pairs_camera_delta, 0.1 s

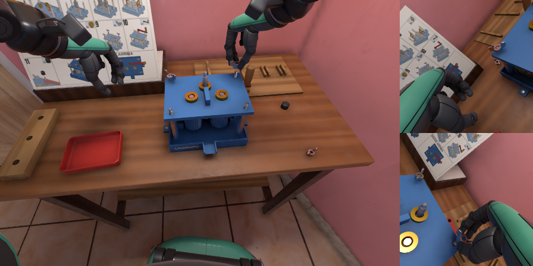R 94 -182 452, -2 56 83, -58 -68 44, 9, tips 15 32 124, 24 57 125, 6 57 125, -10 43 56, -22 41 51. L -211 -116 423, 2 59 81, -28 78 -56, 27, tips 15 -26 125, 24 -68 125, 6 -68 125, -10 -40 66, -21 -39 60. Base. Head 6 46. Camera 1266, -2 -58 -81

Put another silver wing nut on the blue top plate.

R: position x=+1 y=+1 z=+1 grip=-9 thumb thumb_x=+0 thumb_y=+9 thumb_z=-3 index index_x=-1 index_y=-6 index_z=-2 middle middle_x=+0 middle_y=-4 middle_z=-2 ring ring_x=+0 ring_y=+0 ring_z=+0 little little_x=+1 little_y=-1 little_z=+1 | L: position x=+0 y=+0 z=+0 grip=+1 thumb thumb_x=+0 thumb_y=+0 thumb_z=+0 index index_x=-1 index_y=-1 index_z=+0 middle middle_x=+0 middle_y=+1 middle_z=+0 ring ring_x=+0 ring_y=+0 ring_z=-1 little little_x=+0 little_y=+0 little_z=+0 | base forward=+0 left=+0 turn_left=+0.0
